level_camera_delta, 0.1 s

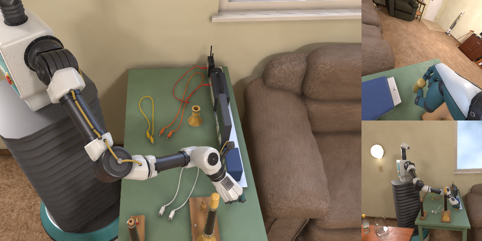R 207 1112 585, 14 98 14, 69 0 -73, 9, tips 18 30 107, 18 62 109, 6 45 63, -10 43 56, -22 41 51. Base. Camera 1922, 1 76 65, 100 -1 0

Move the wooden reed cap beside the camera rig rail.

R501517501500500499491t499504497i501493497m500500500r500500500l500500500 B500500500
